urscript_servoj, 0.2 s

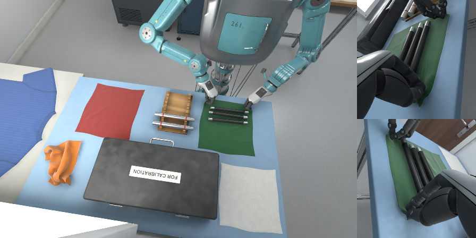R joints 24 44 -62 122 23 -54 25, 340 -99 865, 2 2 -100, 71 71 3, 0, tips 14 41 124, 22 50 125, 4 50 125. L joints 3 31 -33 122 27 -63 -2, 342 115 864, 2 -2 -100, -71 71 -3, 0, tips 14 -48 121, 21 -54 124, 4 -51 122. Torso joints 391. Base. Camera 905 -213 1683, -46 -3 -89, -14 99 3
servoj([0.4242, 0.7738, -1.0769, 2.1345, 0.3978, -0.9501, 0.4329]) # right
rq_move(255) # right
set_thumb([0.014, 0.041, 0.124]) # right
set_index([0.022, 0.050, 0.125]) # right
set_middle([0.004, 0.050, 0.125]) # right
servoj([0.0528, 0.5459, -0.5758, 2.1330, 0.4727, -1.1061, -0.0351]) # left
rq_move(255) # left
set_thumb([0.014, -0.048, 0.121]) # left
set_index([0.021, -0.054, 0.124]) # left
set_middle([0.004, -0.051, 0.122]) # left
set_torso([0.391])
set_base([0.000, 0.000, 0.0000])

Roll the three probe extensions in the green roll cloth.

servoj([0.4265, 0.7767, -1.0752, 2.1383, 0.4017, -0.9539, 0.4333]) # right
set_thumb([0.018, 0.067, 0.112]) # right
set_index([0.019, 0.032, 0.117]) # right
set_middle([0.005, 0.042, 0.121]) # right
servoj([0.0540, 0.5467, -0.5758, 2.1353, 0.4729, -1.1126, -0.0332]) # left
set_thumb([0.018, -0.063, 0.114]) # left
set_index([0.019, -0.041, 0.119]) # left
set_middle([0.004, -0.048, 0.121]) # left
